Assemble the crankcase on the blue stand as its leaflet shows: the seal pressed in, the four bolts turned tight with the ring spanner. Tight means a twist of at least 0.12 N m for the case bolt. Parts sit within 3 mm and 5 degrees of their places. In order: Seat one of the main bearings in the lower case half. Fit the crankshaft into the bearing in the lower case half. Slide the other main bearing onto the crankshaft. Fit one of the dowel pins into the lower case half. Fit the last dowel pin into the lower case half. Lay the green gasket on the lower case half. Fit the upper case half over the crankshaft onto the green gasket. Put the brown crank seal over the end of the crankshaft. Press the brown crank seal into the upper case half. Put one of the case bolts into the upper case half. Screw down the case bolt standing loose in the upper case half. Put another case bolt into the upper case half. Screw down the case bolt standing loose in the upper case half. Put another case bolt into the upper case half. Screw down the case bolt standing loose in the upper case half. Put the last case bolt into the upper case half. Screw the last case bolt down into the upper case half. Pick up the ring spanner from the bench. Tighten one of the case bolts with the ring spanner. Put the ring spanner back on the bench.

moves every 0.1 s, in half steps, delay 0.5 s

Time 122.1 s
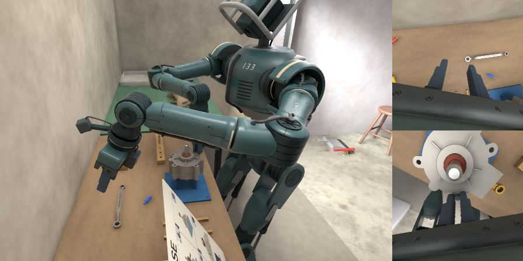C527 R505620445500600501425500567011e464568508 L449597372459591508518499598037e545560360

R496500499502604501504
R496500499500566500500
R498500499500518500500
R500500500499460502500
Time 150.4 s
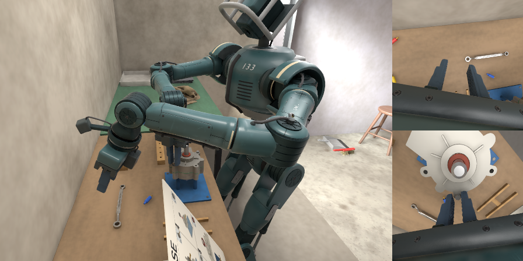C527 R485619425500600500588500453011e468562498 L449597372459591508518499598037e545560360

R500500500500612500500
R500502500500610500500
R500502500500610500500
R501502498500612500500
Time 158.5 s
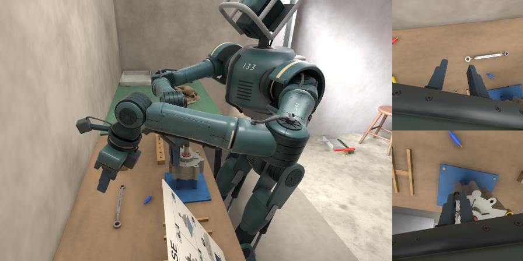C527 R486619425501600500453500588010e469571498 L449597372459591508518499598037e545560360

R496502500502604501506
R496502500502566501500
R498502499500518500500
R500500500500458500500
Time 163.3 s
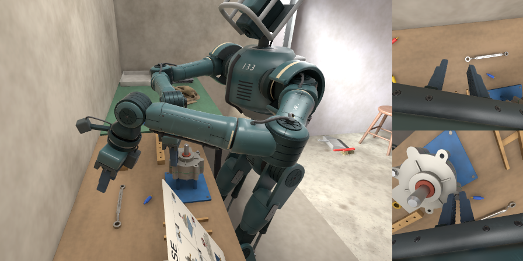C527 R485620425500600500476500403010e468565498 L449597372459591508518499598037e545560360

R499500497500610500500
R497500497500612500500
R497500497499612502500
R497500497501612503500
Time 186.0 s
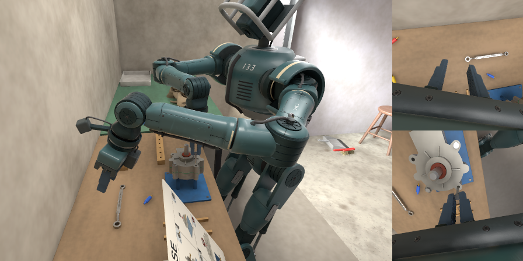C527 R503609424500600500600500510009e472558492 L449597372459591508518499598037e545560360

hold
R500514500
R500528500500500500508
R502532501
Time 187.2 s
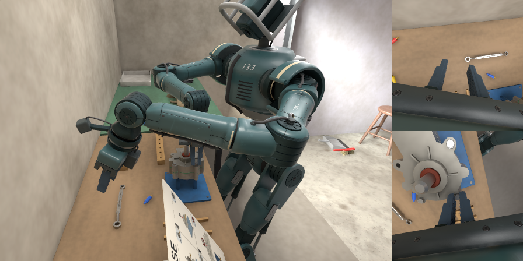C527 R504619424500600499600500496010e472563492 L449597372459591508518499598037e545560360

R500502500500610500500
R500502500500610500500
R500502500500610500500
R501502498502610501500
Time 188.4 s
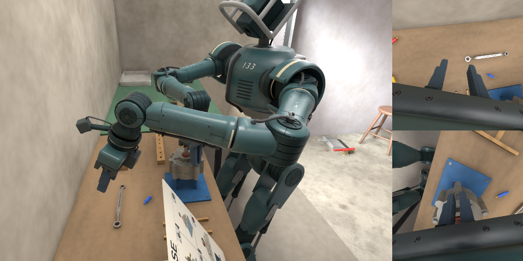C527 R503619424500600501425500434009e472567492 L449597372459591508518499598037e545560360

R497502497502612501500
R497502497501610503500
R497502497501610503500
R496502499499610502500
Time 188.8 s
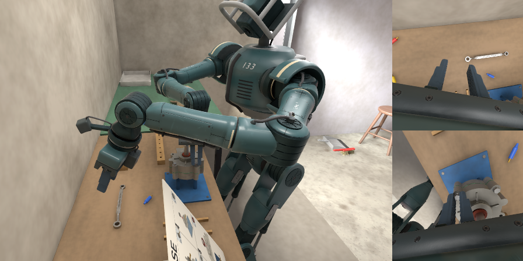C527 R504619424500600500400500508010e473569492 L449597372459591508518500598037e545560360

R496502499499610502500e499502502
R496502499500610500500
R496502499502612501500
R496502499502612501500
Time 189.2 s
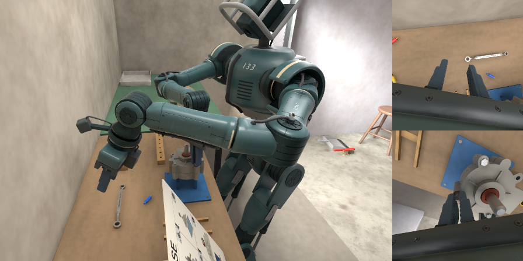C527 R504619424501600501436500577010e473572492 L449597372459591508518499598037e545560360

R496502499501604503510
R496502500501566503506
R500500500500518500500
R502500501498458499500
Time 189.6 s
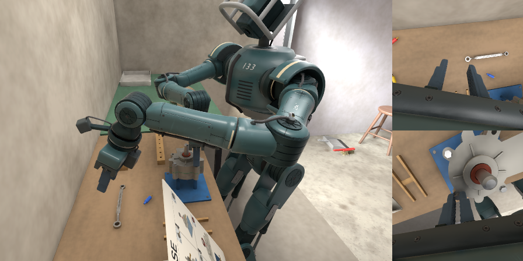C527 R504619424501600500511500599010e473573493 L449597372459591508518499598037e545560360

R500500500498414499500
R500500500500392500500
R500498500500390500500
R501500498500388500500
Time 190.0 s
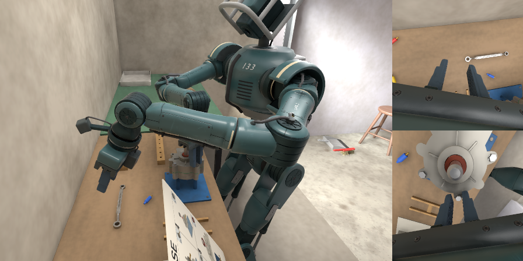C527 R503619424500600500571500570019e474575492 L449597372459591508518499598037e545560360

R500500500498388499500
R500500500498388499500
R500500500500390500500
R500500500500390500500
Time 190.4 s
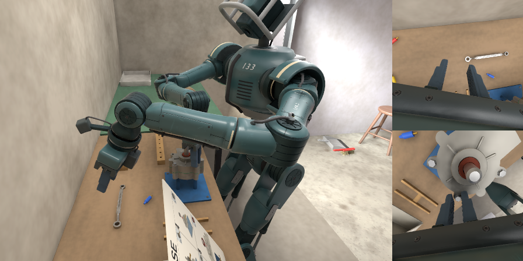C527 R503619424500600500529500596016e473573493 L449597372459591508518499598037e545560360

R500498500498390499500
R500500500498390499500
R500500500500390500500
R500500500500388500500
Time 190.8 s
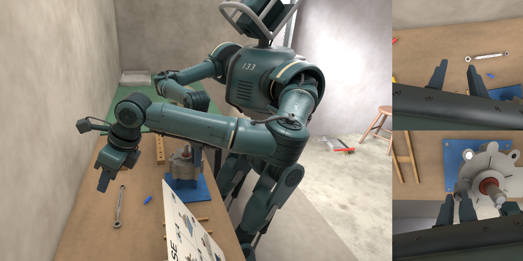C527 R503619424500600500451500587016e473570493 L449597372459591508518499598037e545560360

R500500500498390499500
R500500500498390499500
R500500500500390500500
R500500500500388500500
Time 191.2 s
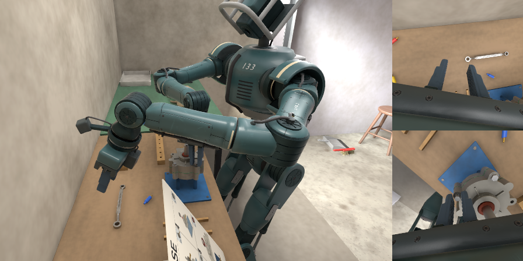C527 R503619424500600500403500526016e472567492 L449597372459591508518499598037e545560360

R500500500500388500500
R500500500500390500500
R500500500498390499500
R500500500499390497500
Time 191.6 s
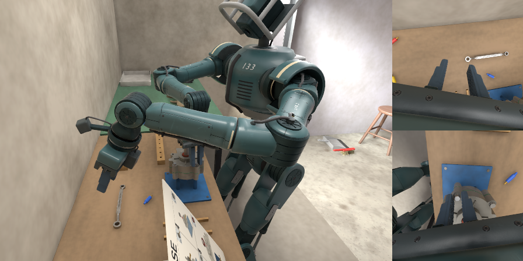C527 R503619424500600500414500448016e472565492 L449597372459591508518499598037e545560360

R498500499500390500500
R500500500500388500500
R500500500500388500500
R500500500500390500500
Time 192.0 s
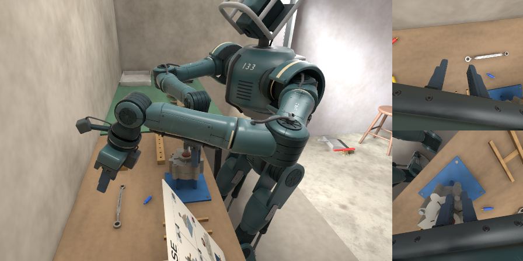C527 R503619424499600500478500402016e472563492 L449597372459591508518499598037e545560360

R500500500498396499500
R500500500498434499500
R500500500500474500500
hold
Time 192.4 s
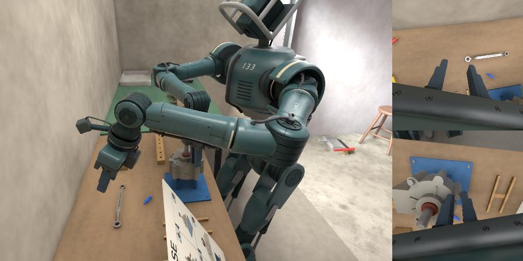C527 R503619424499600500555500417016e472562492 L449597372459591508518499598037e545560360

hold
R500500500500502500493
R500500500500510500500
R500500500500546500500
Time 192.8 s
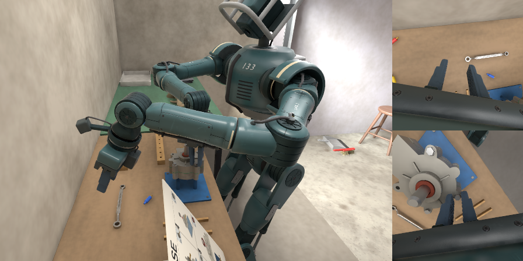C527 R503619424500600499595500470016e472561493 L449597372459591508518499598037e545560360

R500500500502586501500e502512501
R500500500502606501500
R500500500500610500500
R500500500500612500500
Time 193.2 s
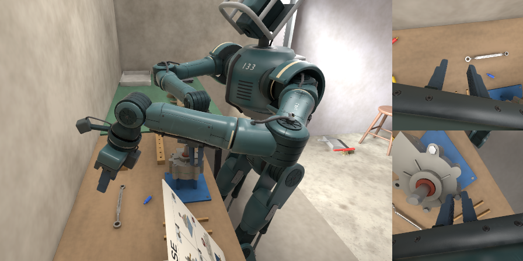C527 R503619424500600500596500472012e472561492 L449597372459591508518499598037e545560360

R500500500500612500500
R500500500500610500500
R500500500500610500500
R501500498500612500500
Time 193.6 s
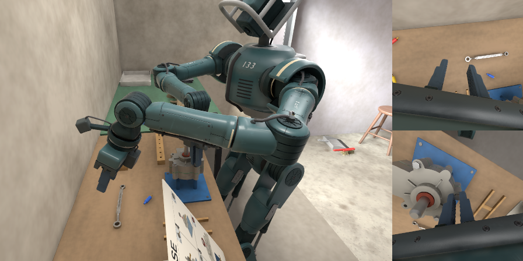C527 R503619424499600500570501428010e472563492 L449597372459591508518499598037e545559360

R501500498502612501500
R501500498500610500500
R499500497500610500500
R499500497500610500500
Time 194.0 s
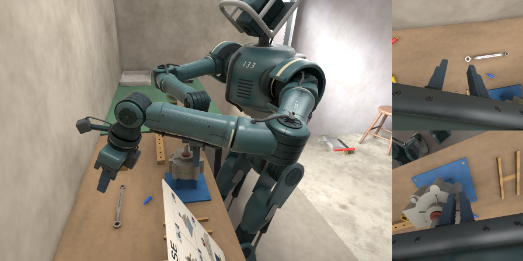C527 R503619424500600500497500400010e472564492 L449597372459591508518499598037e545559360

R499500497500612500500
R499500497499612502500
R499500497501612503500
R499500497502610501500
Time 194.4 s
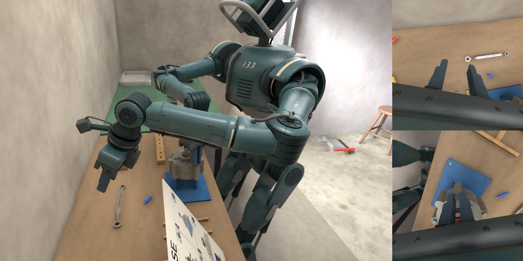C527 R503619424500600501425500433010e472565492 L449597372459591508518499598037e545559360

R497500497500610500500e499514502
R497500497499612502500
R497500497499612502500
R496500499501610503500
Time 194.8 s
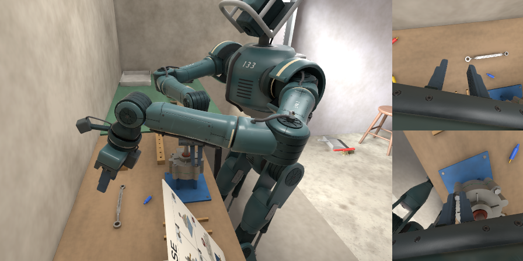C527 R504619424500600500400500507010e472566493 L449597372459591508518499598037e545559360

R496500499500610500500e504520500
R496500499500612500500
R496500499501612503500
R496500499501612503500
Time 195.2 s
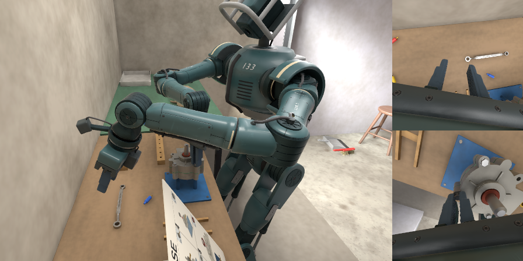C527 R504619424501600500436500577010e473569492 L449598372459591508518499598037e545560360

R496500499502604501506
R496500499500566500500
R500500500500516500500
R502500501499458502500
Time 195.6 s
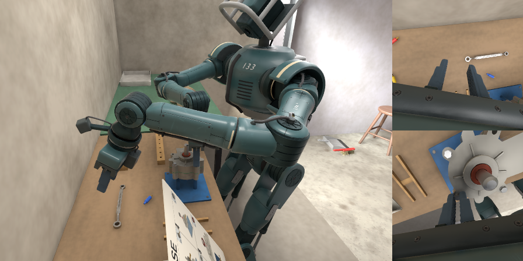C527 R504619424501600500511500599009e473572493 L449597372459591508518499598037e545560360

R500500500500414500500
R500500500500394500500
R500500500498390499500
R500500500498388499500
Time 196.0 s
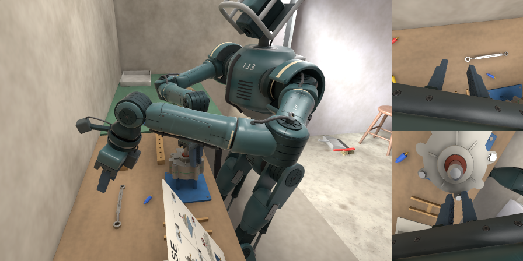C527 R503619424501600500571500570016e474574493 L449597372459591508518499598037e545560360

R499500502500390500500
R500500500500390500500
R500500500498390499500
R500500500498388499500
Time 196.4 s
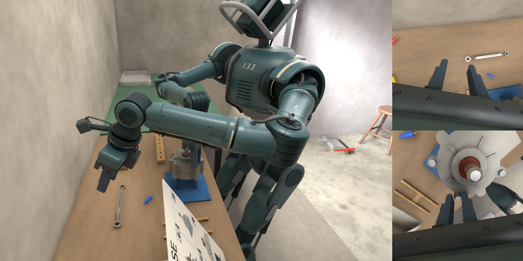C527 R503619424500600500529500596016e473572492 L449597372459591508518499598037e545560360

R500500500500388500500
R500500500500390500500
R500500500498390499500
R500500500498390499500
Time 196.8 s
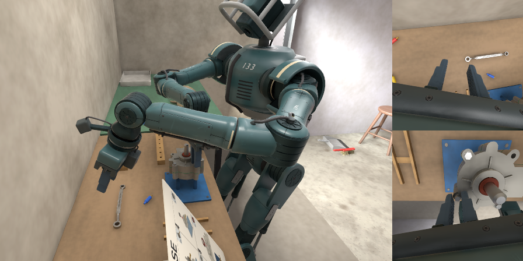C527 R503619424500600500452500588016e473569492 L449597372459591508518499598037e545560360

R500500500500388500500
R500500500500388500500
R500500500500388500500
R500500500500390500500
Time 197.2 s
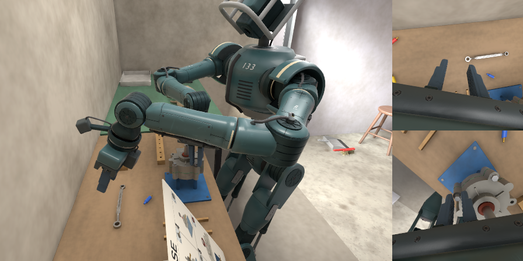C527 R503619424500600500403500525016e472566492 L449597372459591508518499598037e545560360

R500500500499390497500e500504500
R500500500499390497500
R500500500500390500500
R500500500500390500500
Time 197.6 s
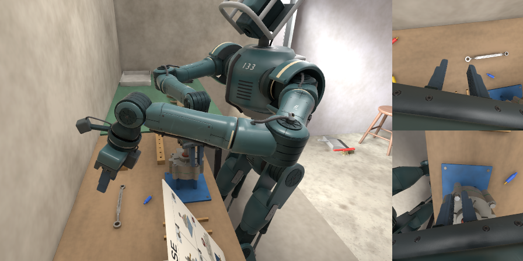C527 R503619424500600500415500448016e472564492 L449597372459591508518499598037e545560360

R500500500498388499500
R498500499498388499500
R500500500500390500500
R500500500500390500500
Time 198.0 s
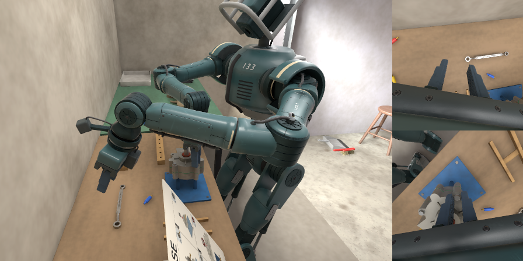C527 R503619424500600500478500402016e472564492 L449597372459591508518499598037e545560360

R500500500498396499500
R500500500500434500500
R500500500500474500500
hold
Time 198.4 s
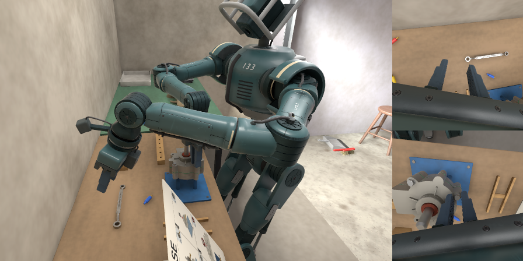C527 R503619424500600500555500417016e472563492 L449597372459591508518499598037e545560360

hold
R500500500500502500493
R500500500500508500500
R500500500500546500500
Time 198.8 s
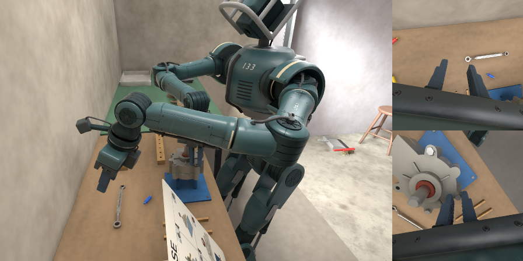C527 R503619424500600500595500470016e472562492 L449597372459591508518499598037e545560360

R500500500502586501500
R500500500502606501500
R500500500500610500500
R500500500500612500500
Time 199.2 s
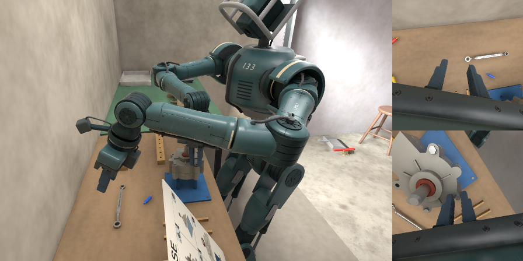C527 R503619424500600500596500471011e472562492 L449597372459591508518499598037e545560360

R500500500500612500500e499510502
R500500500502612501500
R500500500500610500500
R501500498500610500500
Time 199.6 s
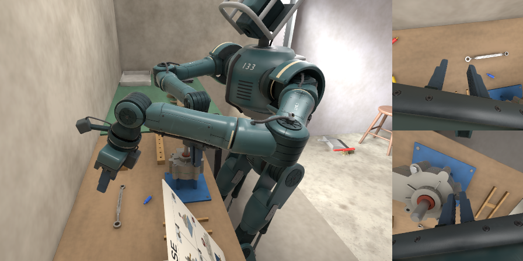C527 R503619424500600500562500422010e472562492 L449597372459591508518499598037e545560360

R501500498500610500500
R501500498502610501500e503512499
R501500498500612500500
R499500497499612502500
